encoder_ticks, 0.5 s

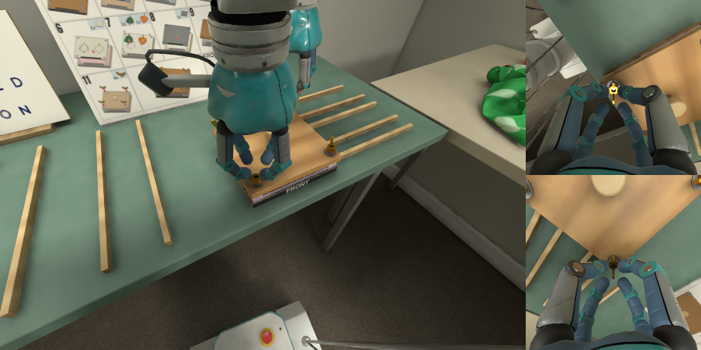R joints 64 44 -70 93 -105 84 -125, 473 -194 881, 0 -1 -100, 100 10 0, 20, tips 0 -17 124, 16 0 123, 0 17 123, -16 0 123. L joints 84 6 -86 88 -100 78 123, 323 -81 881, 0 0 -100, 92 39 0, 20, tips 0 16 123, 16 0 123, 0 -17 123, -17 0 123. Torso joints 488. Base. Head -20 50. Camera 149 -26 1077, 60 -22 -77, -34 -94 0
2781,2550,1254,3104,854,2999,623,20,0,-17,124,16,0,123,0,17,123,-16,0,123,2998,2115,1064,3052,912,2930,3443,20,0,16,123,16,0,123,0,-17,123,-17,0,123,488,0,0,2048,1820,2617

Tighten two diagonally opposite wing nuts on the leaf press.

2755,2534,1260,3089,828,2990,811,9,0,-13,124,13,0,123,0,14,123,-13,0,123,2989,2108,1036,3035,906,2902,3245,9,0,13,123,13,0,123,0,-13,123,-13,0,123,488,0,0,2048,1820,2617
